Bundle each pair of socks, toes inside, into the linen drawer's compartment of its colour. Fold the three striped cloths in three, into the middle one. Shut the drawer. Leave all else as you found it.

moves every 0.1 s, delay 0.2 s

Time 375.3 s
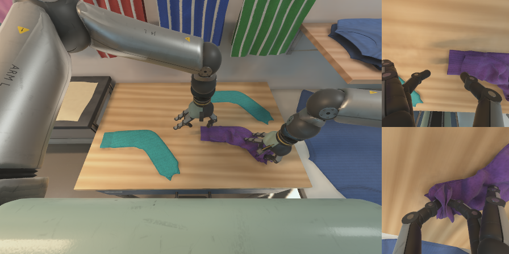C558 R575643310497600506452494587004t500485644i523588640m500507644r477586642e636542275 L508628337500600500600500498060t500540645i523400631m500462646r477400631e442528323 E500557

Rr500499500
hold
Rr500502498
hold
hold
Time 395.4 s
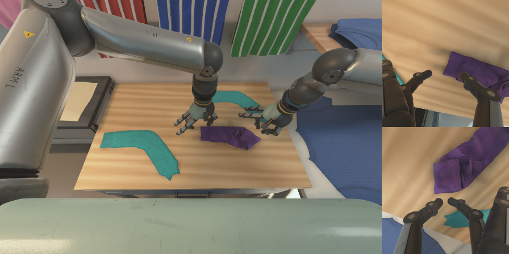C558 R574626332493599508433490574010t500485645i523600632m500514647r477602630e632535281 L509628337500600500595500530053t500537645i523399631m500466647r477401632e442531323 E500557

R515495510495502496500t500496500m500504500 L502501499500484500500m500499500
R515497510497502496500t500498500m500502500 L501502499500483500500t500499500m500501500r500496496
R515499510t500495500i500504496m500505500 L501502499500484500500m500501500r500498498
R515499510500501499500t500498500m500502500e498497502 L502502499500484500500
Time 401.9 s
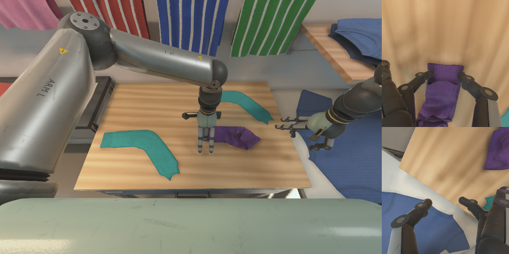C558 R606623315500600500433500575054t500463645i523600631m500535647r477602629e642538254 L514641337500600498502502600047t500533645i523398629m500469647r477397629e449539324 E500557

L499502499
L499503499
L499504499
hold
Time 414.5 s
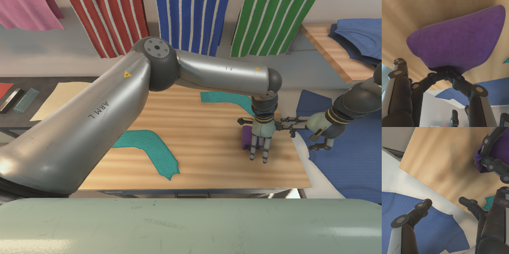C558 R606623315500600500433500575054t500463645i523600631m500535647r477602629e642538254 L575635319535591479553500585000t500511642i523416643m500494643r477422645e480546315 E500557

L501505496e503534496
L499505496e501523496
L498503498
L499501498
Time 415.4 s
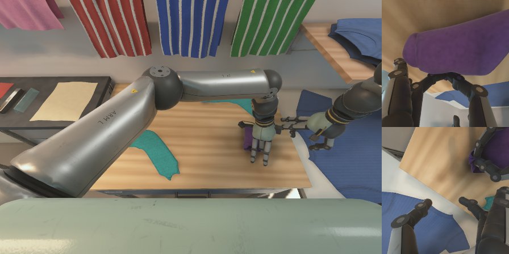C558 R606623315500600500433500575054t500463645i523600631m500535647r477602629e642538254 L576638318535591479553500585000t500511642i523416643m500494643r477422645e481558314 E500557

Lt500480489i500494496m500528481r500498499
Lt500498498m500507496r500489495
Lt500520502i500488491m500479503r500480488
Lt500528503i500482486m500468504
Lt500528502m500466503r500487491
Lt500517501m500481501r500491493
Lt500507500i500496496m500493500
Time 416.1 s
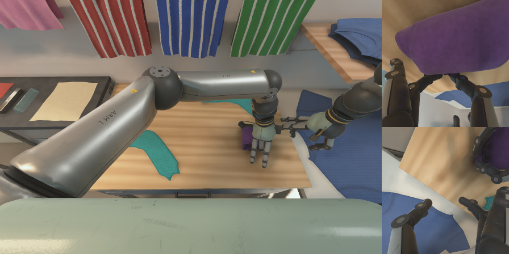C558 R606623315500600500433500575054t500463645i523600631m500535647r477602629e642538254 L576638318535591479553500585037t500528645i523405636m500474646r477405635e481558314 E500557

Li500498498m500499500
L499498499i500498498
hold
hold
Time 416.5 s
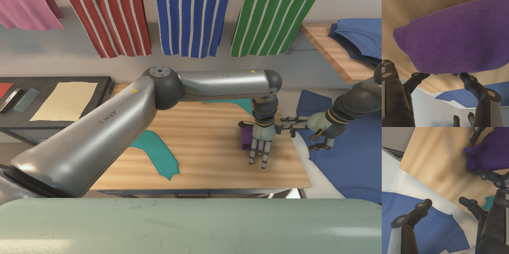C558 R606623315500600500433500575054t500463645i523600631m500535647r477602629e642538254 L576638318535591479553500585060t500539645i523400632m500462646r477399630e481558314 E500557

Li500496497
L499498499
Li500498498
hold
hold
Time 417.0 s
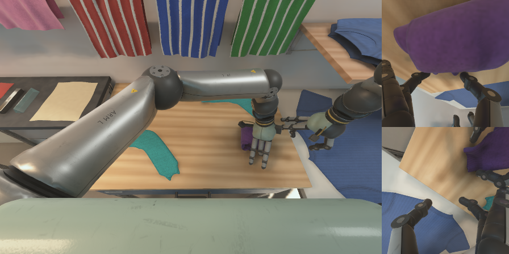C558 R606623315500600500433500575054t500463645i523600631m500535647r477602629e642538254 L577638318535591479553500585060t500539645i523398630m500462646r477399630e481558314 E500557

L499498499
hold
hold
L498498499
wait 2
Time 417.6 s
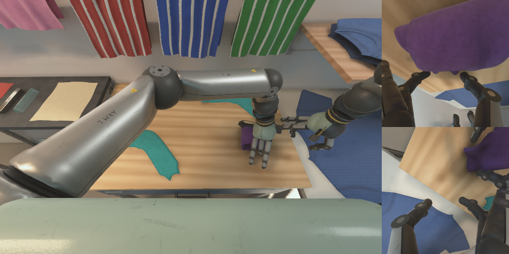C558 R606623315500600500433500575054t500463645i523600631m500535647r477602629e642538254 L577638318535591479553500585060t500539645i523397629m500462646r477399630e481558315 E500557

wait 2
L500496498
L500493497
L500489497e503490500
L500485497e502486500
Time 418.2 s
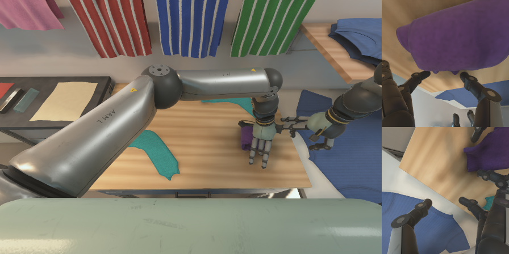C558 R606623315500600500433500575054t500463645i523600631m500535647r477602629e642538254 L576637318535591479553500585060t500539645i523397629m500462646r477399630e481558315 E500557

L499481498502501501500e504483499
Ri500502498 L497477500504502501500e502482500
Ri500502499 L492470502507504502500e499477501
L485467505510506502500t500502500e493472503
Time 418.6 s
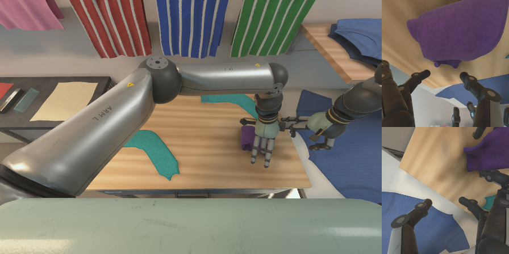C558 R606622315499600501434499575054t500463645i523603629m500535647r477602629e642539253 L576631317533592480553499585059t500538645i523397629m500462646r477399630e480551315 E500557

Ri500502498e498497506 L477475509511506503500
R499499499500500499500 L475482511511505503500
R499499499 L476491512509506504500
L477495512508508504500
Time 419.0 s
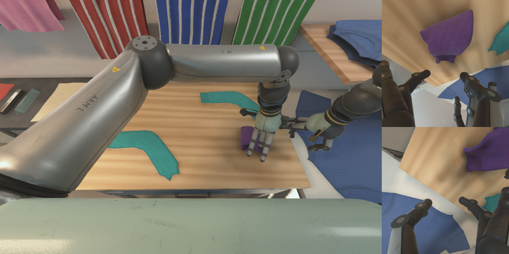C558 R606623315500600500433500575054t500463645i523603629m500535647r477602629e642539254 L569620321529595491559489580060t500539645i523397629m500462646r477399630e475541318 E500557

L476500513508509504500
L475500516508510504500
L474500517507510504500
L473500518507509504500
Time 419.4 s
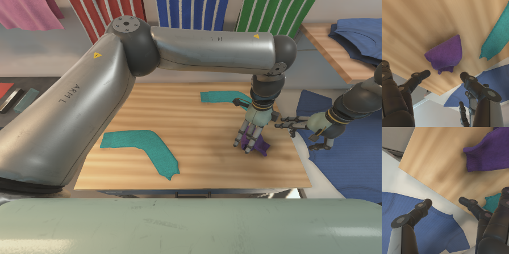C558 R606623315500600500434500575054t500463645i523603629m500535647r477602629e642539254 L559618327523597500569483570060t500540645i523397629m500462646r477399630e469536319 E500557

L473501519507509504500
L474502520507510504500
L475501522507510504500
L476501522507509504500e491489500
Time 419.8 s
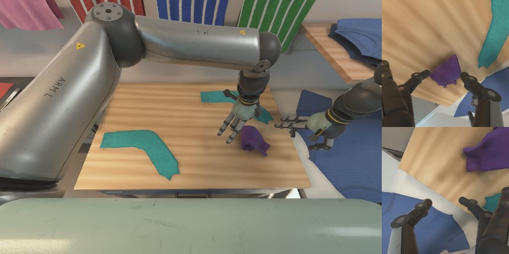C558 R606623315500600500434500575054t500463645i523603629m500535647r477602629e642539254 L548619335518598508580481557060t500540645i523397629m500462646r477399630e463532321 E500557

L477502522507509504500e491491500
L480502522507510504500
R496498502 L483502523507509504500
R492496506 L485502523507508504500
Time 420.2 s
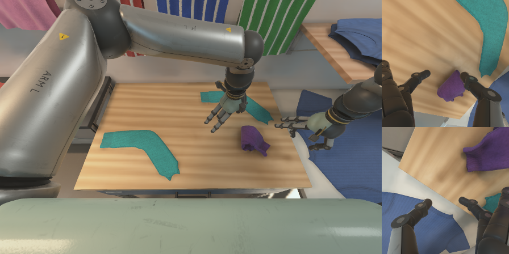C558 R606623315500600500434500575054t500463645i523603629m500535647r477602629e642539254 L538620346514598516588481543060t500540645i523397629m500462646r477399630e458529321 E500557

R487495512500501500500 L487503524507508504500
R483494517 L488504525506508505500
R482494519500501500500 L489506527506507505500
R483495520 L490507527506507505500
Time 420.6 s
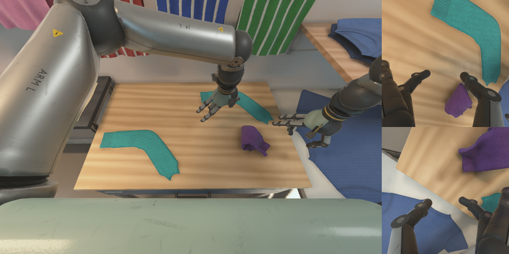C558 R602622319500600500434500575054t500463645i523603629m500535647r477602629e639531262 L532621357510597524594483529060t500540645i523397629m500462646r477399630e458527321 E500557

R484496521501501500500 L491508527506507505500
R485497522t500499500m500501500 L492508528506507505500
R486498522500501500500e488496525 L493509528506507505500
R488499522500501500500t500498500e489502524 L494510528506507505500
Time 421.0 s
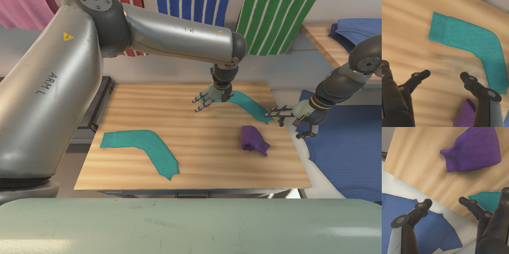C558 R596620327500600500435500576054t500463645i523603629m500535647r477602629e635526270 L528624368506595530597488519060t500540645i523397629m500462646r477399630e460528320 E500557

R488501523m500501500 L497511527506506504500
R489502524 L498511525505505504500
R490503525501501500500t500498500m500502500 L499512523503504504500e519524498
R491505523 L499512520502502504500e516530498
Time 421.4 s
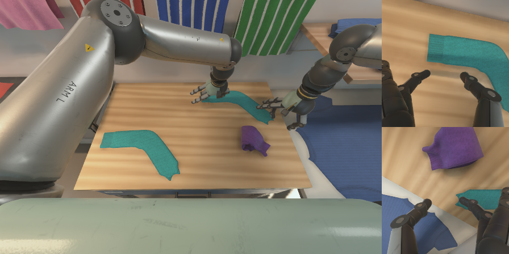C558 R590621339500600500436500577056t500462645i523603629m500536647r477602629e628524283 L526630382502593538600495507060t500540645i523397629m500462646r477399630e467534319 E500557

R491506524t500498500m500502500 L500512516501502503500e515528497
R493506524 L499509512501502502500e514522496
R495505518 L499505507e509516497
R497503511 L499502503501500501500
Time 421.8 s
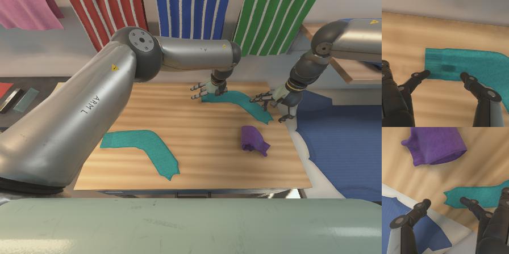C558 R586623350500600500437500577059t500461645i523603629m500538647r477602629e621524292 L526635391498592539600500503060t500540645i523397629m500462646r477399630e473544318 E500557

L499500501
R499499500
R499499499500501500500
hold
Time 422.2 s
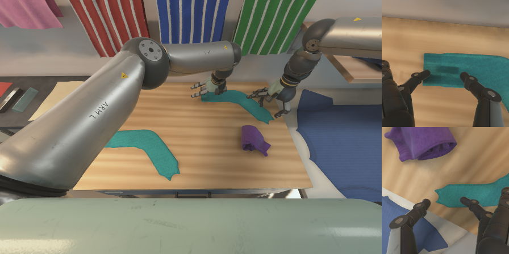C558 R585624354500600500437500577060t500460645i523603629m500538647r477602629e619524294 L526636393497592540600502503060t500540645i523397629m500462646r477399630e475546318 E500557

hold
L498500499
L498501499
L498503499
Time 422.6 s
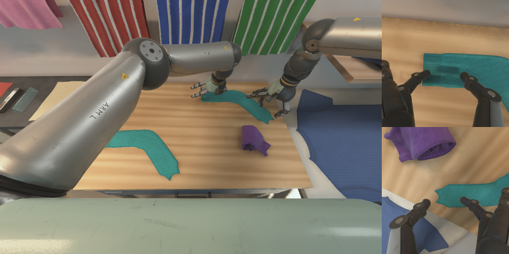C558 R585624354500600500437500578060t500460645i523603629m500538647r477602629e619524294 L526636393497592540600502503060t500540645i523397629m500462646r477399630e475546318 E500557

L499503500
L499503500
L498502500
L498502500
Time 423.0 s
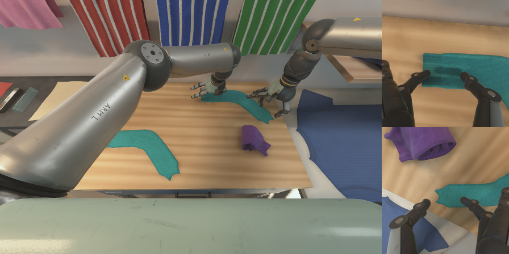C558 R585624354500600500437500578060t500460645i523603629m500538647r477602629e619524294 L526637393497592540600502503060t500540645i523397629m500462646r477399630e476547317 E500557

L498502499
hold
hold
hold
